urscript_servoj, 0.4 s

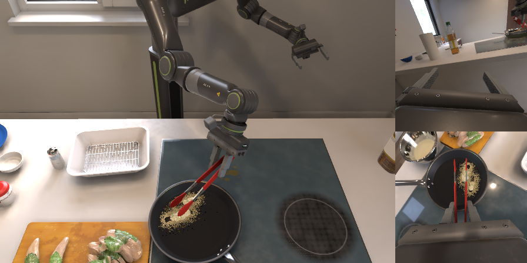R joints 50 26 50 -6 -94 -92, 674 -481 140, 7 -48 -87, -99 8 -12, 29. L joints -2 28 83 -58 40 -115, 544 305 76, 81 -59 -7, -58 -76 -30, 110. Torso joints 875. Camera 1017 -910 844, -49 50 -71, 71 70 0
servoj([0.8695, 0.4478, 0.8725, -0.1103, -1.6406, -1.6028]) # right
rq_move(189) # right
servoj([-0.0340, 0.4870, 1.4499, -1.0170, 0.6918, -2.0156]) # left
rq_move(0) # left
set_torso([0.875])

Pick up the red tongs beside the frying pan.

servoj([0.9373, 0.4400, 0.7313, -0.1270, -1.6845, -1.6477]) # right
rq_move(170) # right
servoj([-0.0347, 0.4876, 1.4505, -1.0159, 0.6922, -2.0163]) # left
